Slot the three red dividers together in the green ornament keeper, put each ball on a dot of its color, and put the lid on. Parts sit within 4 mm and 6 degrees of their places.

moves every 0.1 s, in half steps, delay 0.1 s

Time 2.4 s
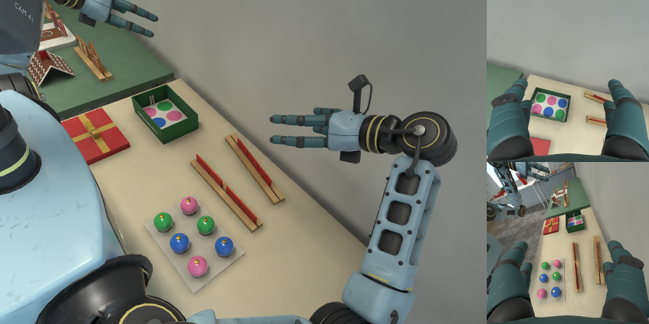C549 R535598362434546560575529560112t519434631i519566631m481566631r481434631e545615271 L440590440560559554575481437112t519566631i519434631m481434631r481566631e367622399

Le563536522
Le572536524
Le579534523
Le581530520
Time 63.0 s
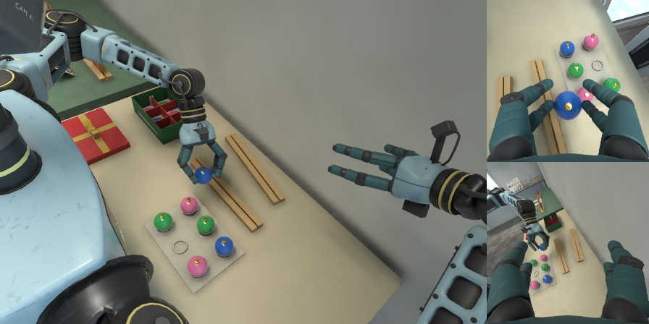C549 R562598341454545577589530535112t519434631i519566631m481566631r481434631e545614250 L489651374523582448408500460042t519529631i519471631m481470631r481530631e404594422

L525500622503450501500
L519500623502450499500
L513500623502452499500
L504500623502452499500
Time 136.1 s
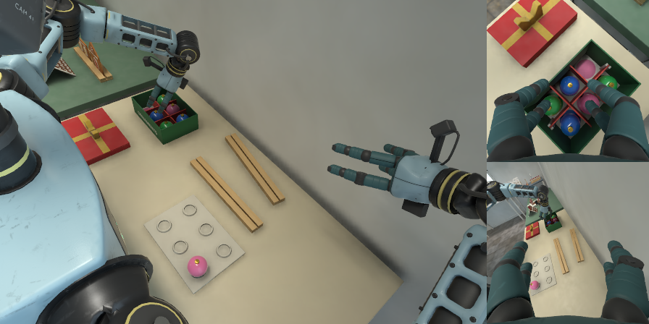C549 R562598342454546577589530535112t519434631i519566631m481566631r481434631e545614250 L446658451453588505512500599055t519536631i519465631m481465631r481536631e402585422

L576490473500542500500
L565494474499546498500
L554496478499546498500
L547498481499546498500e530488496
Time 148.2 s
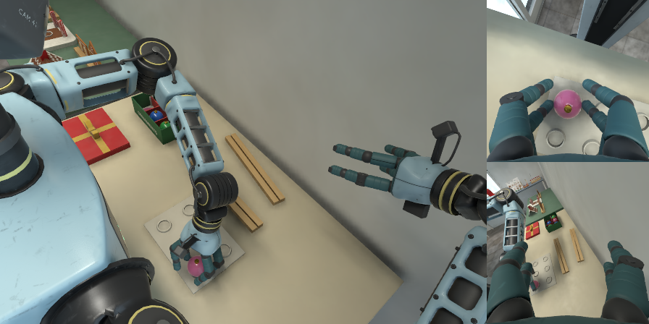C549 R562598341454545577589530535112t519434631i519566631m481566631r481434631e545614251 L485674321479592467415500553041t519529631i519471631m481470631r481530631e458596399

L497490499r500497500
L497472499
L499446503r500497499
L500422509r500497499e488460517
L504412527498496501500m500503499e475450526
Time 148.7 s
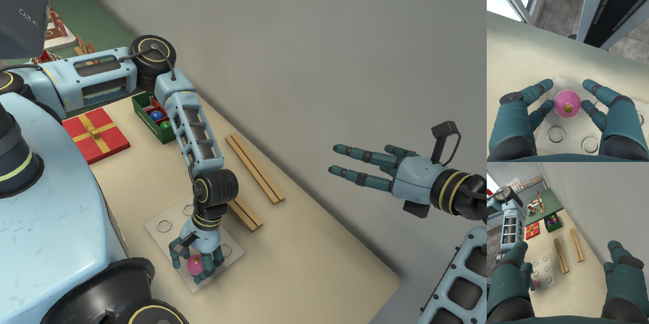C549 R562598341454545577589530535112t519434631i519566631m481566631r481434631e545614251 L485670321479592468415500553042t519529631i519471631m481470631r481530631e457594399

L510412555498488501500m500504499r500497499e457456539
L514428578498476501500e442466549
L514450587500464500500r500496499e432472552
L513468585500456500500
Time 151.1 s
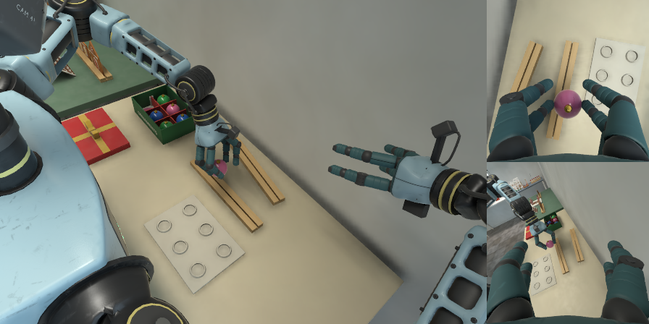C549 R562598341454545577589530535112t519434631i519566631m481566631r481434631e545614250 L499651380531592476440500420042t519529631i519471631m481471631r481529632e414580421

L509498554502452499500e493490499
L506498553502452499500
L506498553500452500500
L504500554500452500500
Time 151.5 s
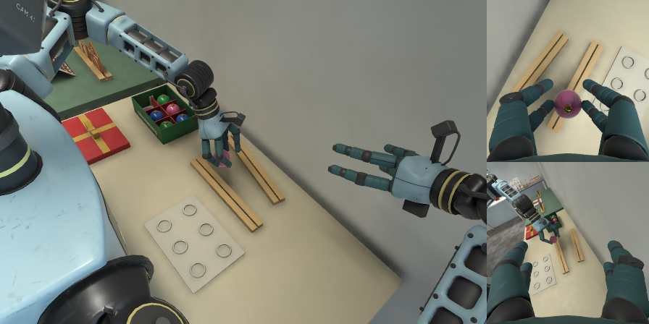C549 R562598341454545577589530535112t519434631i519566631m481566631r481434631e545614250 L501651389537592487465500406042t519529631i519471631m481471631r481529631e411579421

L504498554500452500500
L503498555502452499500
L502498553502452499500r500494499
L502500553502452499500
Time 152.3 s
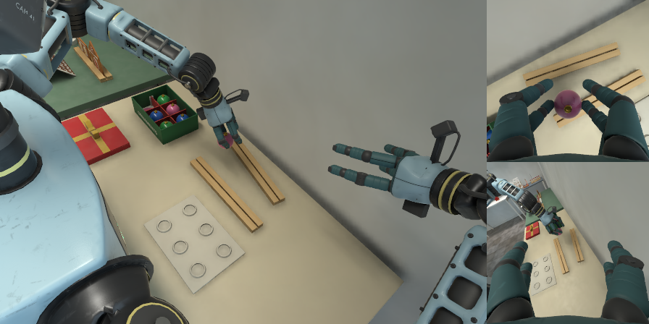C549 R562598341454545577589530535112t519434631i519566631m481566631r481434631e545613250 L503651409538592508522500403042t519529631i519471631m481471631r481529631e411577421

L493498553502452499500r500493499
L490498552502452499500
L488498553500452500500
L490498543500460500500m500507499
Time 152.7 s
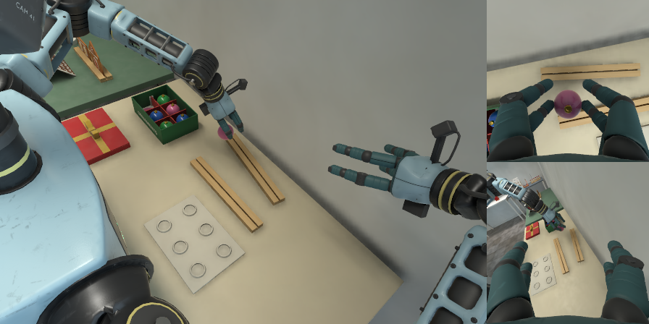C549 R562598341454545577589530535112t519434631i519566631m481566631r481434631e545613250 L502651419534592519549500413042t519529631i519471631m481471631r481529631e412577421

L493500526
hold
hold
L497498499
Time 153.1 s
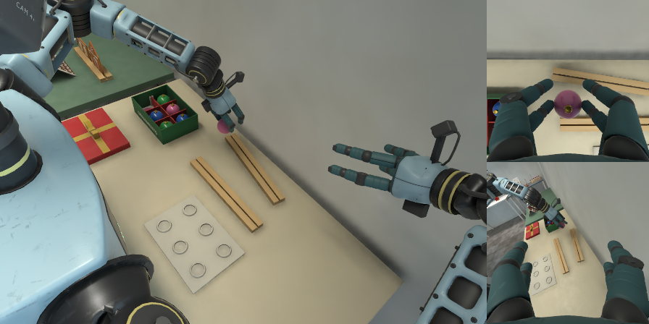C549 R562598342454545577589530535112t519434631i519566631m481566631r481434631e545613250 L502651424530592525564500423042t519529631i519471631m481471631r481529631e412577421

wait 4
L499498498r500492499
Lm500507499
Lm500507500r500492500
hold
hold
hold
L492500515502484499500
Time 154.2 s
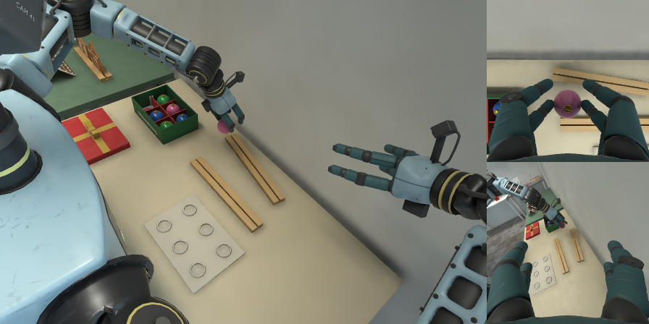C549 R562598341454545577589530535112t519434631i519566631m481566631r481434631e545613250 L502651424530592525564500423042t519529631i519471631m481471632r481529632e412577421

L486500534502468499500r500493498
L480500546500456500500m500508498
L478498549500452500500
L475498548500450500500r500493498e510494497
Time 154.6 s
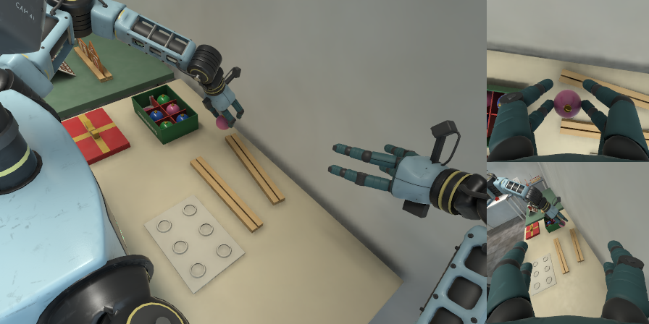C549 R562598341454545577589530535112t519434631i519566631m481566631r481434631e545613250 L499651430525592530576500435042t519529631i519471631m481471632r481529632e412578421

L472498547501450502500
L470498547501452502500
L466498544503452501500r500492498
L462498541502452499500
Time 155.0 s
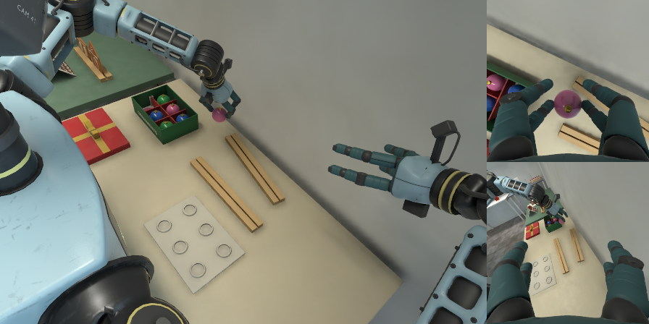C549 R562598341454545577589530535112t519434631i519566631m481566631r481434631e545614250 L495651439515592536592500460042t519529631i519471631m481471631r481529631e413577421

L459498538502452499500
L457498535500452500500m500508498
L456500533500452500500
L453500530501452502500
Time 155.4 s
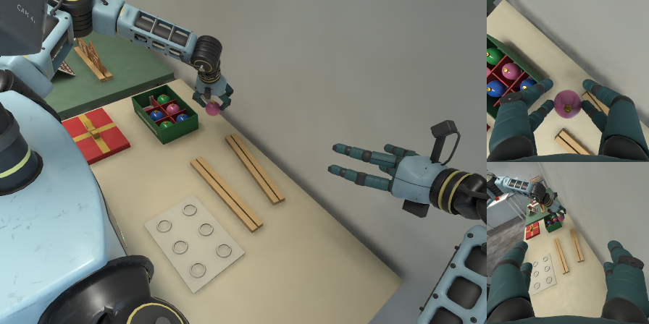C549 R562598342454545577589530535112t519434631i519566631m481566631r481434631e545614250 L488651446505592539599500488042t519529631i519471631m481471631r481529631e412577421

L452498529501452502500
L450498525501452502500
L449498523500452500500m500508498
L447500520500452500500r500492498e494500501
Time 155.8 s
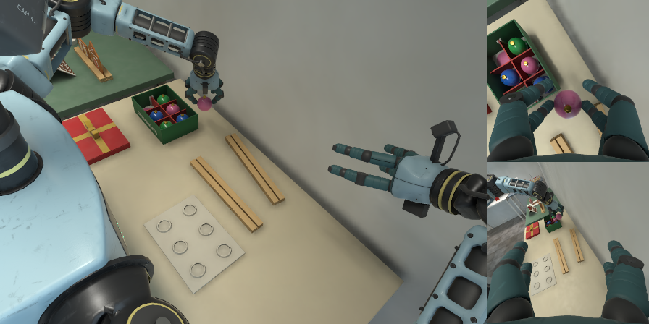C549 R562598342454545577589530535112t519434631i519566631m481566631r481434631e545614250 L480651451493592538599500517042t519529631i519471631m481471631r481529631e411578421

L446498518500452500500e494500501
L445498516501452502500e491498500
L447498515501452502500e491500500
L445498514501452502500
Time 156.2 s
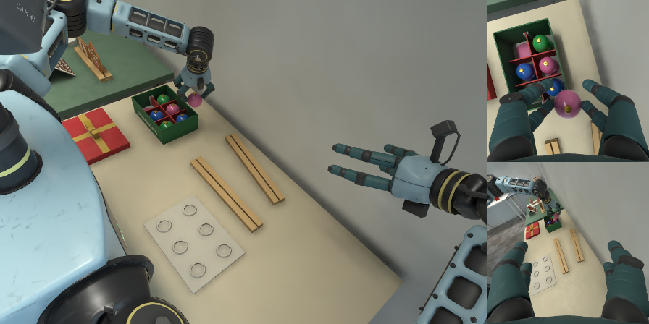C549 R562598342454545577589530535112t519434631i519566631m481566631r481434631e545614250 L471651454482592535590500544042t519529631i519471631m481471631r481529631e408578421

L445500514500452500500
L444500513500452500500
L444500513500452500500
L445498514501452502500
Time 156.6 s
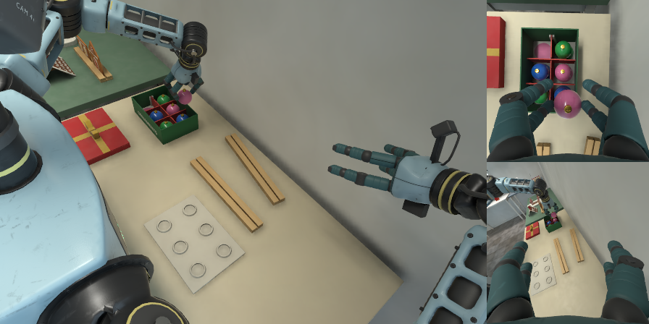C549 R562598342454545577589530535112t519434631i519566631m481566631r481434631e545614250 L461651457473592528573500568042t519529631i519471631m481471631r481529631e405579421

L446498513501452502500
L446498513501452502500
L444498513500452500500
L440500514500452500500r500492499
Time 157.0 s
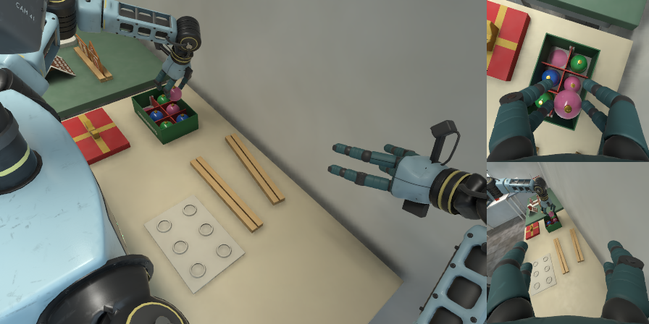C549 R562598342454545577589530535112t519434631i519566631m481566631r481434631e545614250 L452651459466592520551501586042t519529631i519471631m481471631r481529631e402580421

L436500514500452500500
L424502518501452502500
L416506520501456502500
L412512521500464500500
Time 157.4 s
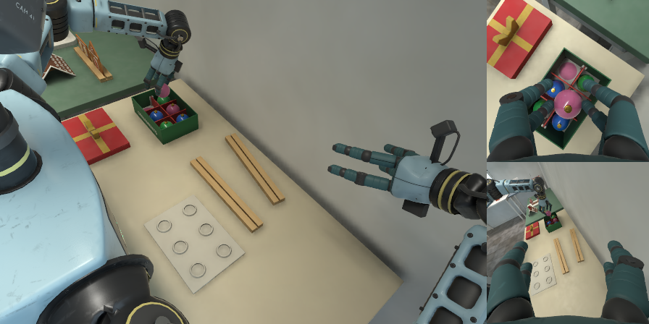C549 R562598342454545577589530535112t519434631i519566631m481566631r481434631e545614250 L440651462462592509524501597042t519529631i519471631m481471631r481529631e397581421

L418516519500474500500
L436520514
L457522508
L477518503r500491498
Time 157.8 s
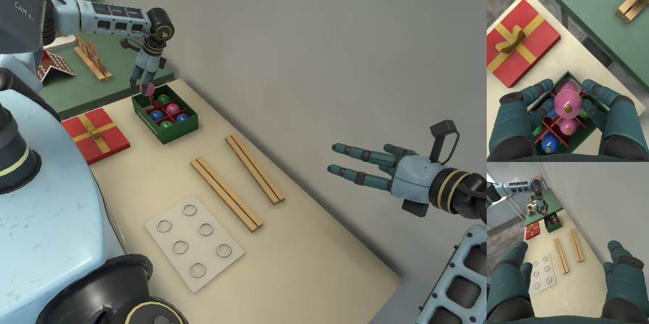C549 R562598342454545577589530535112t519434631i519566631m481566631r481434631e545614250 L427654466461592503510501600042t519529631i519471631m481471631r481529631e390584420

hold
hold
Lm500508499
hold
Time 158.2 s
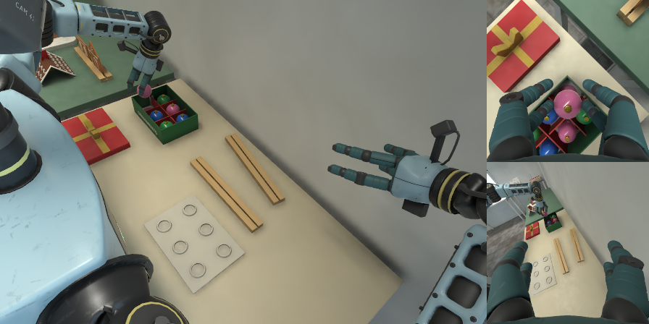C549 R562598342454545577589530535112t519434631i519566631m481566631r481434631e545614250 L425656466461592503510501600042t519529631i519471631m481471631r481529631e388585420

hold
Lr500491499
hold
hold
hold
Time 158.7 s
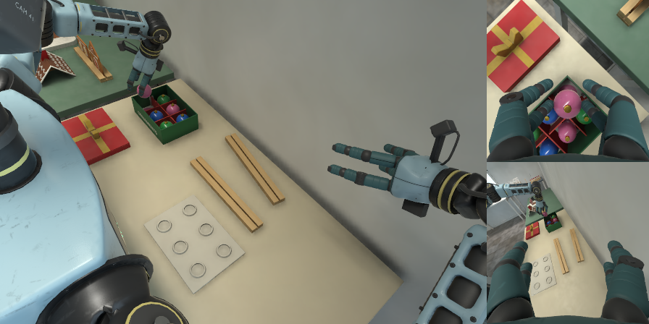C549 R562598342454545577589530535112t519434631i519566631m481566631r481434631e545614250 L426656466461592503510501600042t519529631i519471631m481471631r481529631e388585420

hold
L501498497r500492498
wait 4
Lm500509498
hold
hold
L498514496
L497532495502500499500
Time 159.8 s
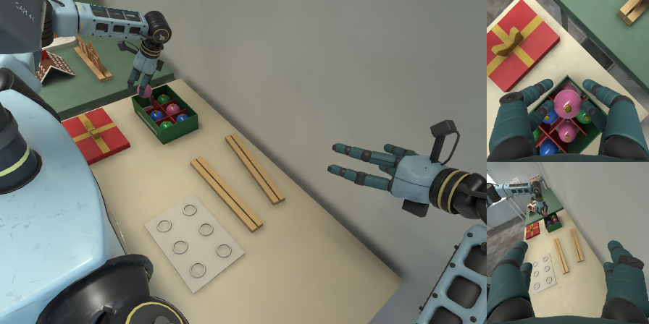C549 R562598342454545577589530535112t519434631i519566631m481566631r481434631e545614250 L426656466461592503510501599042t519529631i519471631m481471631r481529631e388585420

L496548496
L496554497
L499548498m500509498e512522505
L499538498r500492498e508522503
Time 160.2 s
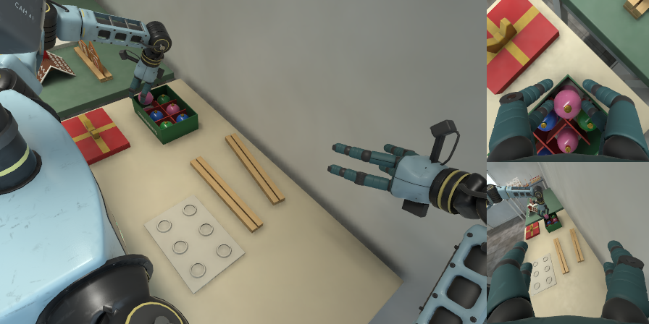C549 R562598342454546577589530535112t519434631i519566631m481566631r481434631e545614250 L425665466461592504510500599042t519529631i519471631m481471631r481529631e389587420

L499522498
hold
hold
hold
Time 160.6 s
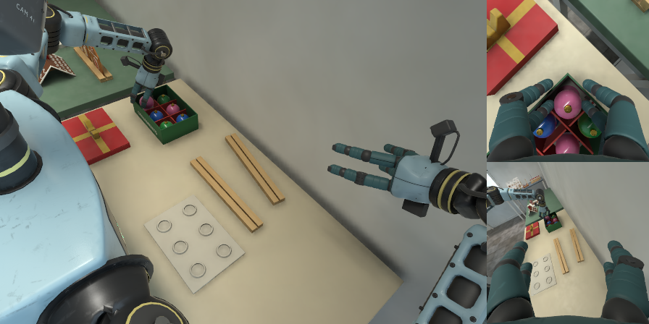C549 R562598342454546577589530535112t519434631i519566631m481566631r481434631e545614250 L426669466461592504510500600042t519529631i519471631m481471631r481529631e390589420

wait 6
Lt500507500i500493500m500501499r500499499
Lm500500499r500500499
Lm500499499r500501499
Lm500498500r500502500
Li500499500m500498500r500502500
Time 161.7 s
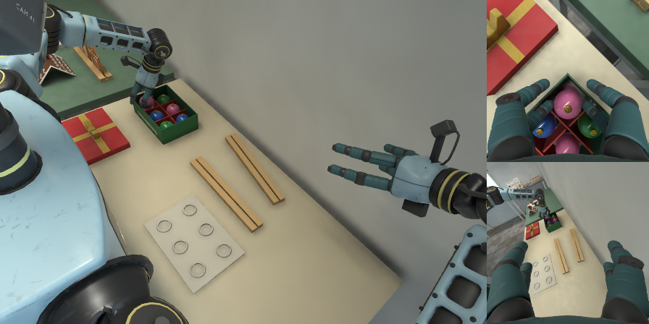C549 R562598342454545577589530535112t519434631i519566631m481566631r481434631e545614250 L426669466461592504510500600053t519535631i519465631m481470630r481530630e390589420

Lm500496501r500503501
Lr500504500
L501494497m500496500
L505490497m500498500r500502500
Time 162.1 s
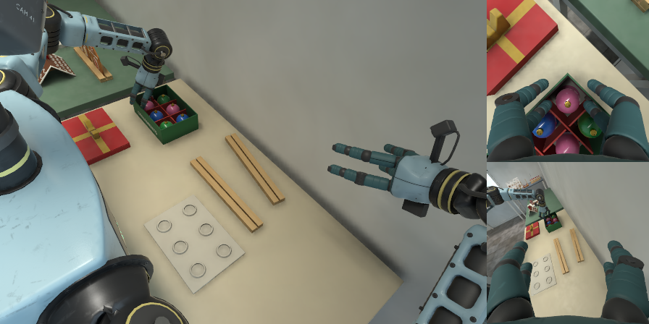C549 R562598342454545577589530535112t519434631i519566631m481566631r481434631e545614250 L426669466461592504510500600055t519536631i519465631m481467631r481534631e390589420

L507486496
L507480496
L507474496
L505476497
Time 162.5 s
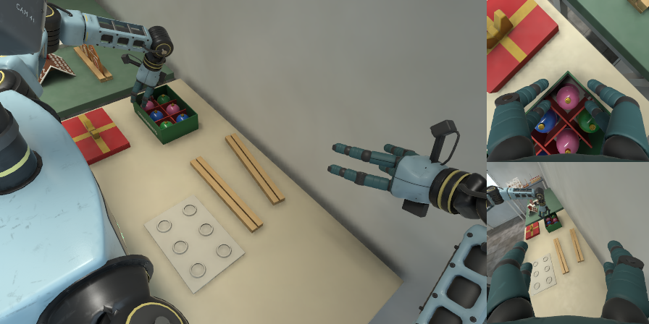C549 R562598342454545577589530535112t519434631i519566631m481566631r481434631e545614250 L427666466461592504510500600055t519536631i519465631m481465631r481535631e390589420

L504484498
hold
hold
L499498498
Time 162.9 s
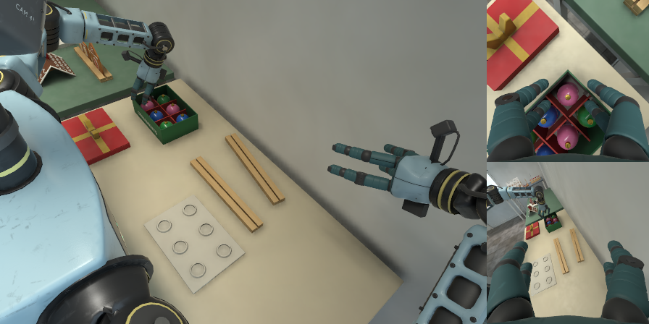C549 R562598342454545577589530535112t519434631i519566631m481566631r481434631e545614250 L428664466461592504510500600055t519536631i519465631m481465631r481535631e390588420

hold
L498496496
L499482494
L496468488t500494500i500506500m500506500r500494500
L481462471502502499500t500499500i500502500m500502500r500498500
L465464453500508500500t500496500i500506500m500506500r500494500
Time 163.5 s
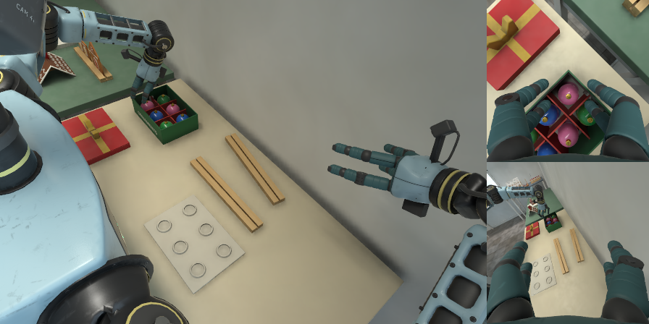C549 R562598342454545576589530535112t519434631i519566631m481566631r481434631e545614250 L427661465461592504510500600053t519535631i519465631m481466631r481534631e389588420

L453474441499520498500t500495500i500505500m500505500r500495500
L446484437499532498500t500495500
L445494438499540498500t500495500i500505500m500505500r500495500
L445498438499544498500t500495500i500505500m500505500r500495500
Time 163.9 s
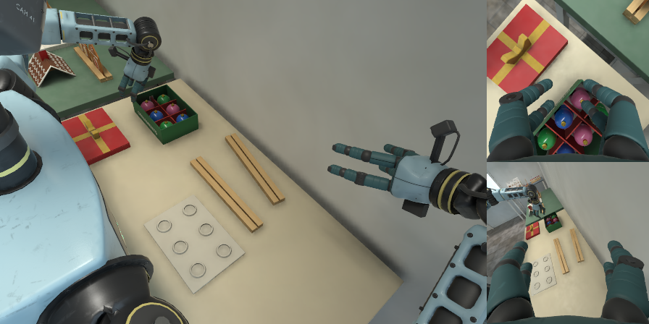C549 R562598342454545576589530535112t519434631i519566631m481566631r481434631e545614250 L421657457463592508520499598042t519529631i519471631m481471631r481529631e376589415

L445498438497544499500t500499500i500502500m500502500r500498500
L446498437496544497500t500497499i500505499m500505499r500495499
L445498438496544497500t500499500i500502500m500502500r500498500e426532423
L445500440497544499500t500497499i500505499m500505499r500495499e428536415
